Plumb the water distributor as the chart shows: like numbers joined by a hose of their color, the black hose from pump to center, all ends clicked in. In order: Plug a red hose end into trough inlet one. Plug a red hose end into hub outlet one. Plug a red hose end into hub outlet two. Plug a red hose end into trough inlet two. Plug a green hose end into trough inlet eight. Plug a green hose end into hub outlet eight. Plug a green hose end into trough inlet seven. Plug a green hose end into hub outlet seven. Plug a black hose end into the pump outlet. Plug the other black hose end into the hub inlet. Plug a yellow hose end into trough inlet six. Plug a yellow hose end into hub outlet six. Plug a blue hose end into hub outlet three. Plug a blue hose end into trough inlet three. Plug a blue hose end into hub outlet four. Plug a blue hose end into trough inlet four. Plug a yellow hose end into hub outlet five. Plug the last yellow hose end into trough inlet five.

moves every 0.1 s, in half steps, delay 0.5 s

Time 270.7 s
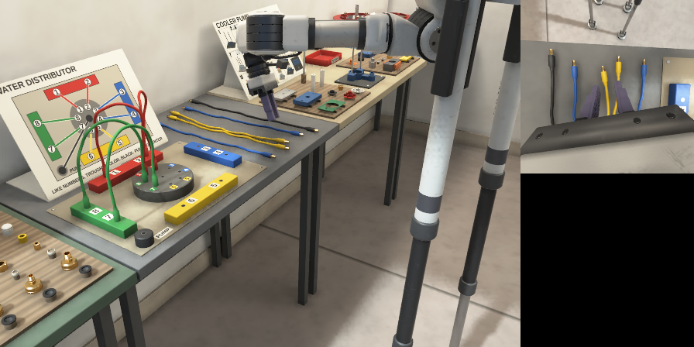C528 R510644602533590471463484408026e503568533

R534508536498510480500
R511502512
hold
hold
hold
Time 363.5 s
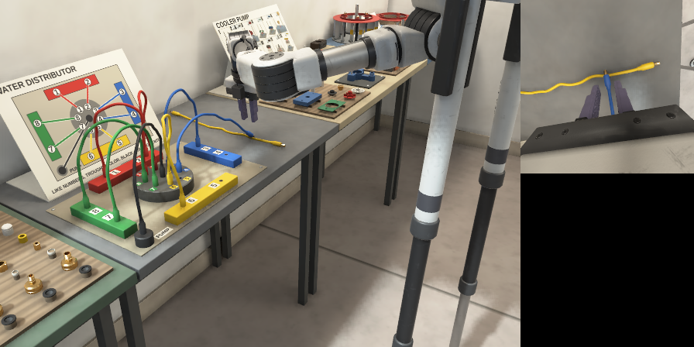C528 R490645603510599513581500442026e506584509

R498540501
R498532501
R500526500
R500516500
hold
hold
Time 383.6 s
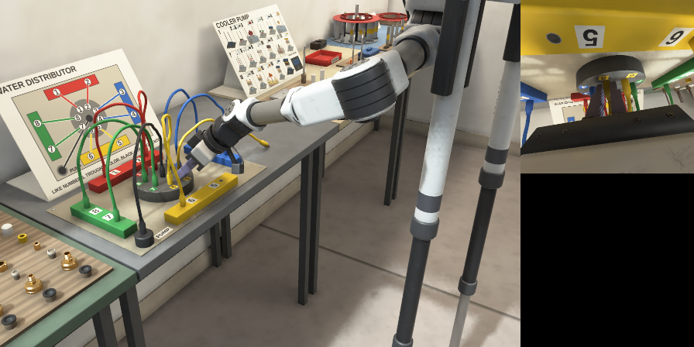C528 R448650528432571520472501404012e542573455

hold
R501502502
hold
hold
hold
R532470496e516468488
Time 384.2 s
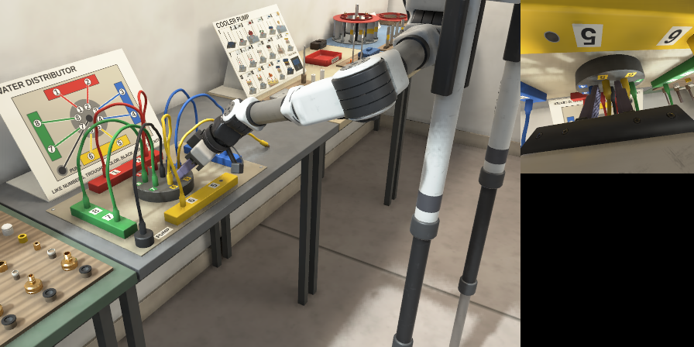C528 R448650528432571520472501404026e542572455

R566444494500496496500
R582446511499486487500
R581466537500478479500
R576484553501474474500e468476521
R575490554500474472500
R575488554498474473500
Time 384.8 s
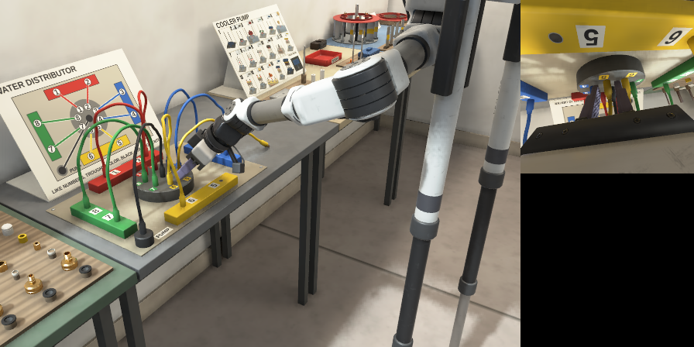C528 R450648528432571520472501404026e543570454

R576490556498474473500e448492541
R572490558500472472500e445494545
R570492557500472472500e444498551
R565494557501472474500e447506549
R558498557503472473500e451516551
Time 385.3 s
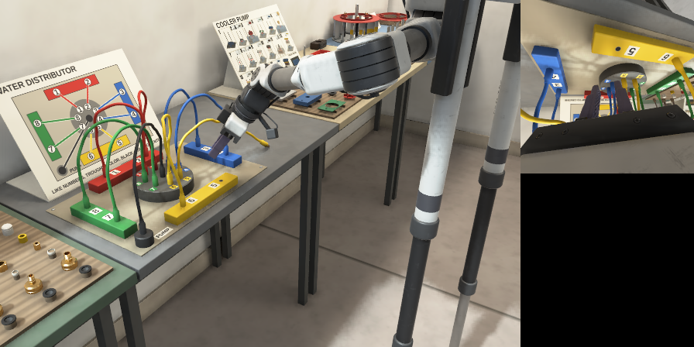C528 R470639536443582509490504401026e541561455

R547502558506472474500e455522551
R538506559507472475500e458524552
R531510558508472477500e461530548
R524512558508472477500e467528547
R515516558509470479500
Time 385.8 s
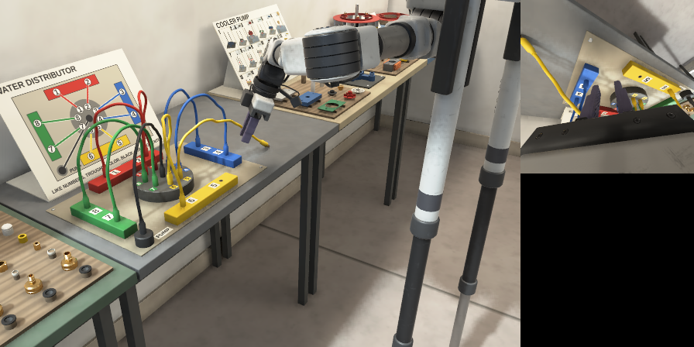C528 R489637551464593498516504401026e528561467

R509518557510470481500
R506520559511470480500
R503520558512472481500
R502520559512472481500
R501520555511472482500
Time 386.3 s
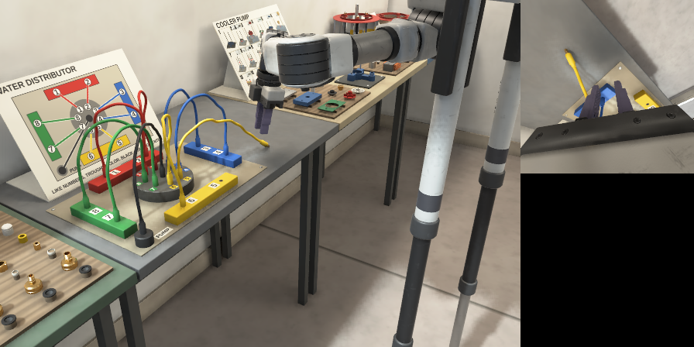C528 R499638566486599497541503409026e517567480

R501512534507482489500
R501504513
hold
hold
hold
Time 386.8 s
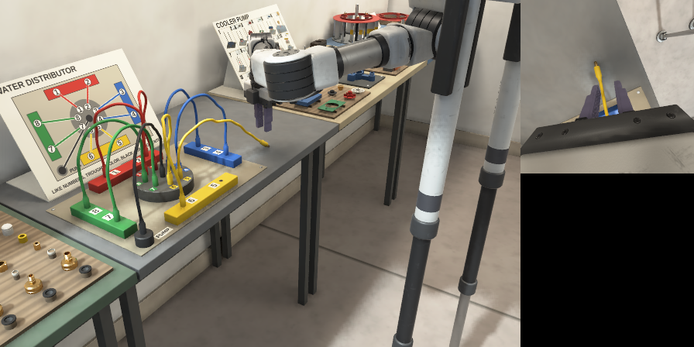C528 R500643582504600506564501424026e512578490

R500522500500498500500e499502503
R499544503
R499548503
R499540503
R499532498
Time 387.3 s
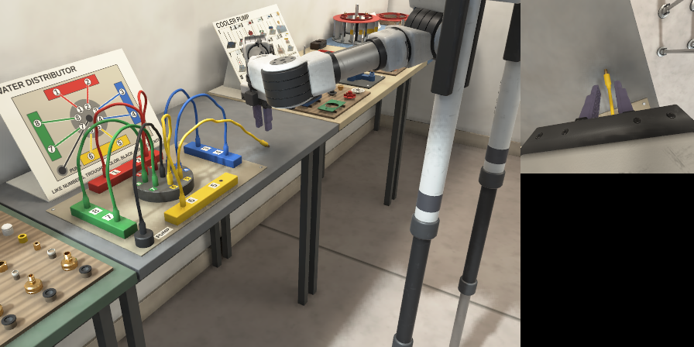C528 R500645586509599509570500429026e512581493

R500526500
R502516499
hold
hold
R498498501500500500474
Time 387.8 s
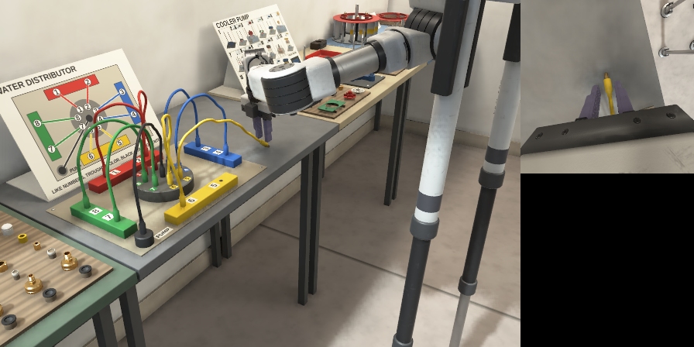C528 R500654587509599509571500430026e512585494

hold
R500500500
hold
hold
hold
hold
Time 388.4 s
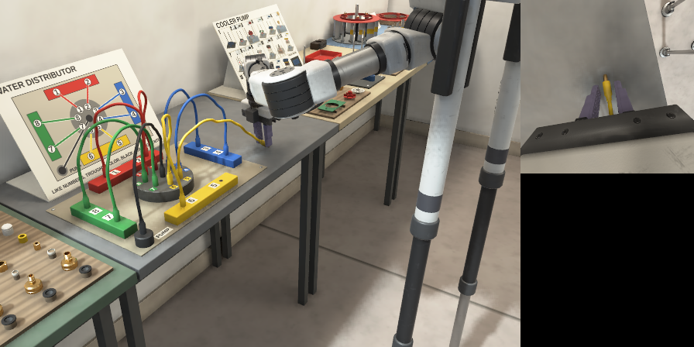C528 R500657587509599509571500430026e512587494

hold
R499460494494508513500
R496424484488518523500e487434498
R488430459486522529500e496426481
R477462432486522529500e512438456
R470482411486522529500
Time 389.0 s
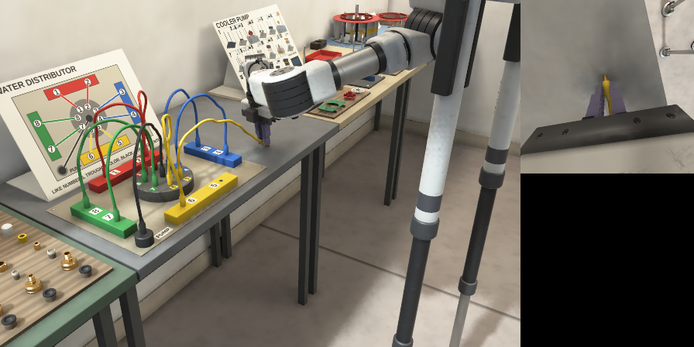C528 R500657587509599509571500430012e512587494

R469490405486522529500
R469492402485522527500
R468492403485522530500e544458436
R469492405485522530500e548452435
R469492405486522529500e555458439
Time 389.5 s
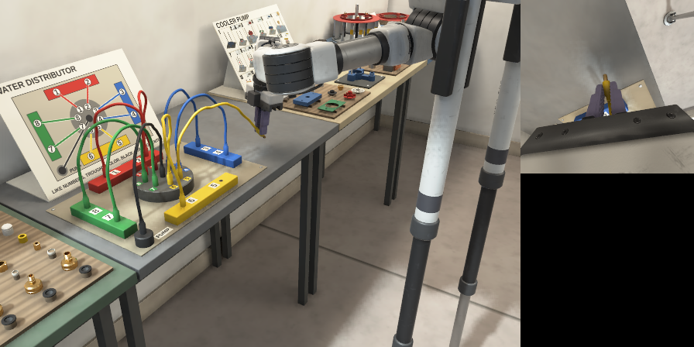C528 R497645576488599500558507419012e512574490

R469492405486522529500e563464434
R467490406486522529500e566468442
R466494413486522529500e564474447
R461500423486522529500
R451516450485520527500
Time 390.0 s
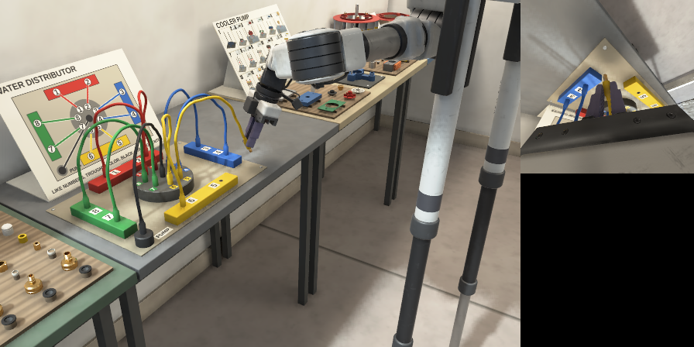C528 R489643551461592492538508408012e523563472

R447526475488518523500
R464520493492510514500
R486508499499504505500
hold
hold
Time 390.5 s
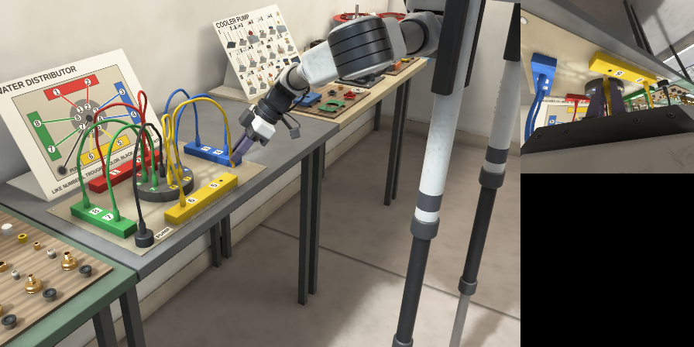C528 R479642528437577492517504402012e539556457

R500500500
hold
hold
R503506501
R503514501
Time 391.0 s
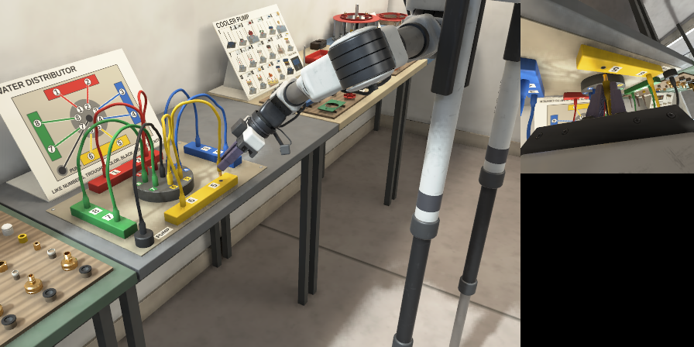C528 R473645527430571493510501401012e540560456

R501518502e493506504
R500516500e492506507
R500510500e497504502
R499506498e500506500
R497504499
R496504500
R498508501
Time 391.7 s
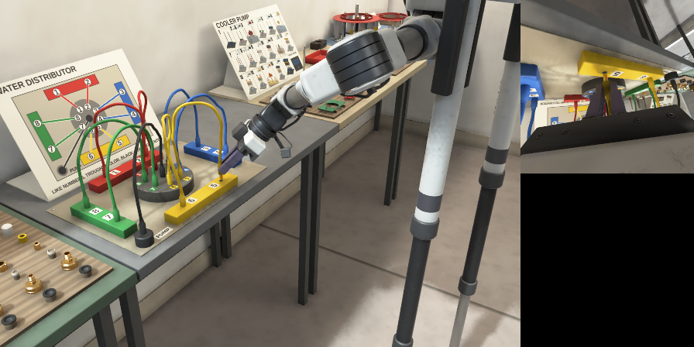C528 R473648527430571493510501401012e540562456

R500512500
R500512500
R500506500499500498500
hold
R500502500
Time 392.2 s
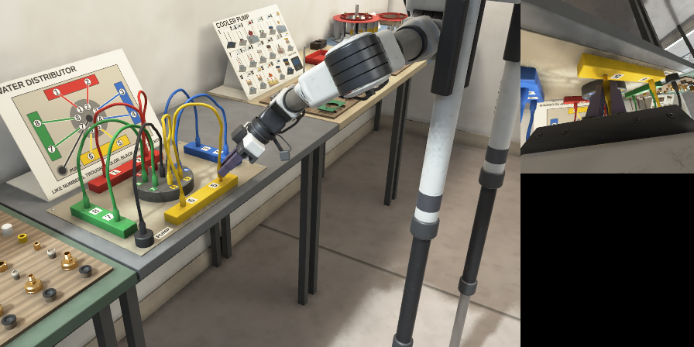C528 R473649527430571493510501401012e539563457

hold
R500506500
R499512498
R499516498
R499520498
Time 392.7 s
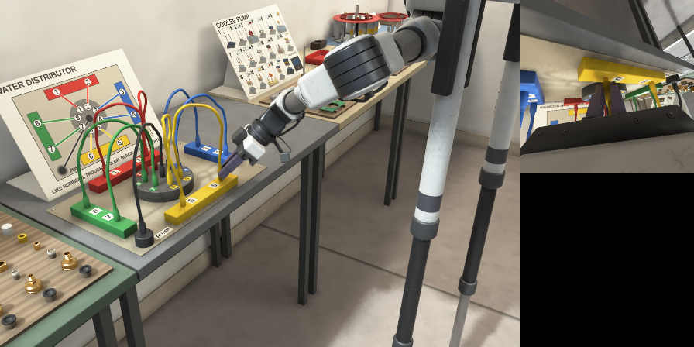C528 R473650527431572493510500401012e539564457

R499520498
R499516498
R499510498
R499506498
R499500498
R499498498
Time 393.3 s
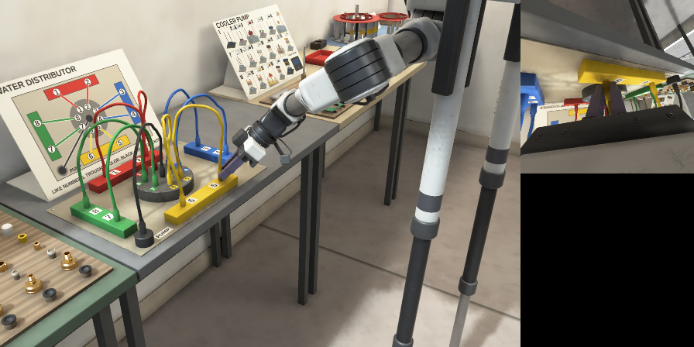C528 R473652527430571493510500401012e539566457

R499496498
hold
hold
R500496500499500503514
hold
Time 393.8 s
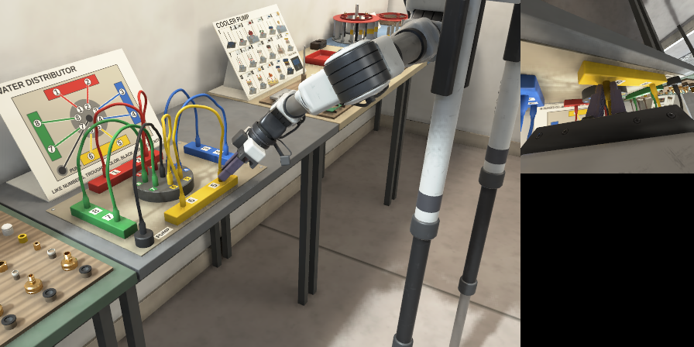C528 R473652527430571493510500401012e539566457

hold
R499496498500500500500
R502500499
hold
hold
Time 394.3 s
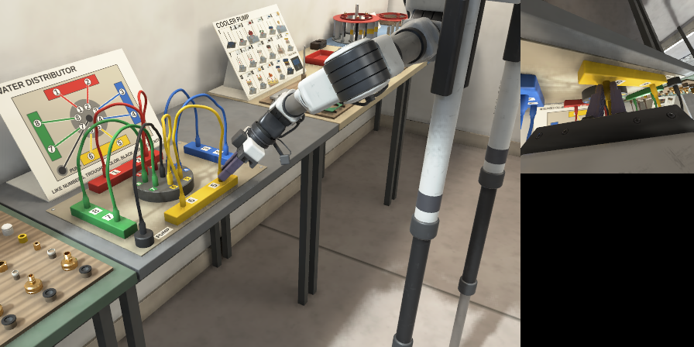C528 R473652527431572493510500401012e539566457

hold
R533470504e509474495
R563440513501498497500e516452491
R571436531501498490500e502452503
R564450551502496483534e476464523
R554464575502496476500e450478542
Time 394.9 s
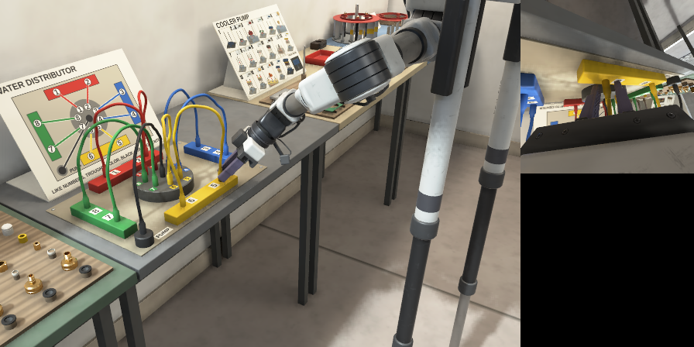C528 R473652527430572493510500401026e539565456

R550474591503494473500e431494560
R554478598503494473500e425506571
R557478599502496476500e427506574
R544480601503496477500e429510582
R527480604503496477500e433514589
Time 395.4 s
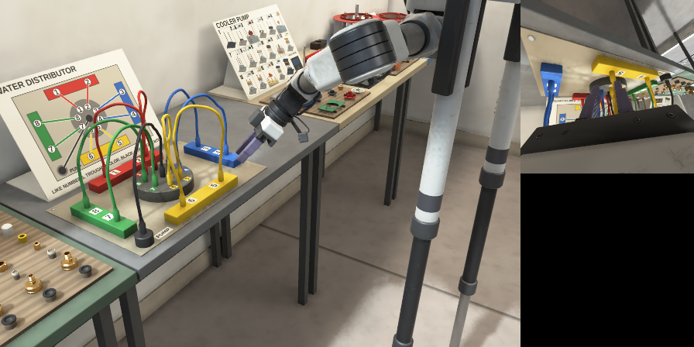C528 R486640533435576493512500401026e539556457

R518482607503496477500e439516595
R515482602504496479500e450514593
R510488566504496486500
hold
hold
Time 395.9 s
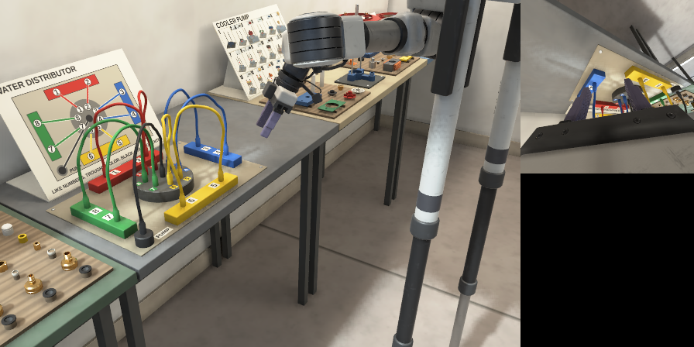C528 R500633557454589493516500401060e521557476

R499500498
hold
hold
hold
hold
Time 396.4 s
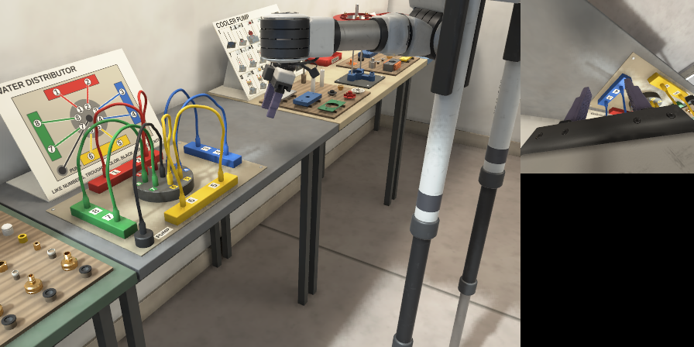C528 R503630577468594494519500402060e510560493

hold
hold
hold
hold
hold
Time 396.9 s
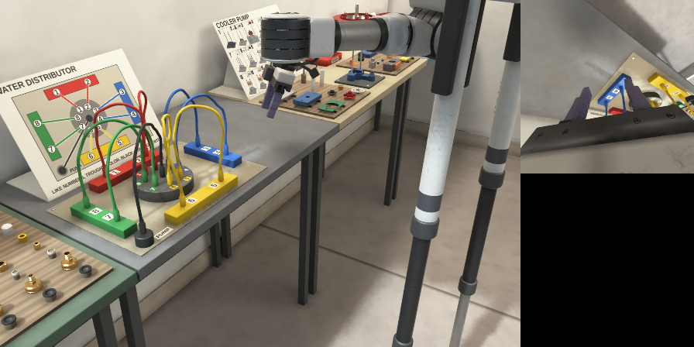C528 R503630577468594494519500402060e511560493

hold
hold
hold
hold
hold
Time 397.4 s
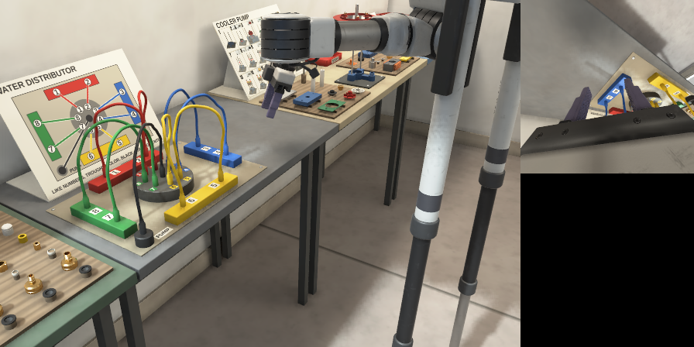C528 R503630577468594494519500402060e511560493

done
